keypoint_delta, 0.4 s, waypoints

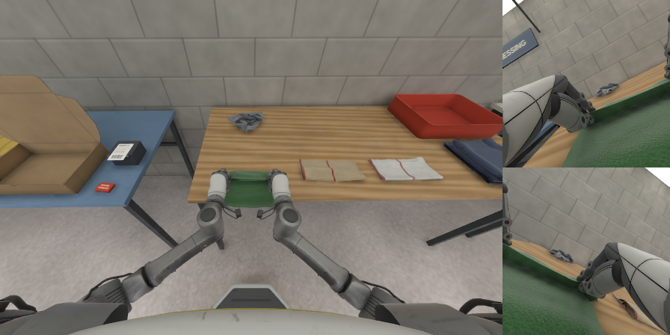R 85 587 452, -13 68 73, 8 -72 69, 0, tips 17 41 135, 27 55 136, 7 59 137, -11 51 132. L -102 588 454, 12 68 72, 8 72 -69, 3, tips 17 -41 134, 28 -58 137, 7 -62 139, -11 -52 132. Base. Head 0 49. Camera 623, 0 75 66, 100 0 0

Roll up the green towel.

R498496504498519481502483515t498488499i498518500m500514497r500520501 L502494503501518485497484517t498512500i498485499m499488497r500483499 B500500500
